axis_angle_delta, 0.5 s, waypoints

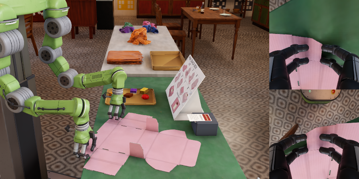R 419 -168 4, 0 14 -99, 0 99 14, 27, tips 18 -23 132, 18 20 131, -18 20 131, -18 -23 132. L 419 184 4, 0 -14 -99, 1 99 -14, 27, tips 18 23 132, 18 -20 130, -18 -20 130, -18 23 132. Base. Camera 999 -1158 797, -31 87 -39, 94 34 1

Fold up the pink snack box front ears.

right position: 0.0 1.7 3.6; rotation: 0.94 0.34 -0.10 0.3; gripper: 1.3; thumb: 0.0 0.5 -0.3; index: 0.0 0.0 0.0; middle: 0.0 0.0 0.0; ring: 0.0 0.5 -0.2
left position: 0.0 -1.7 3.6; rotation: -0.96 0.26 -0.01 0.4; gripper: 1.3; thumb: 0.0 -0.6 -0.2; index: 0.0 0.0 0.0; middle: 0.0 0.0 0.0; ring: 0.0 -0.6 -0.2
base: 0.0 0.0 0.0
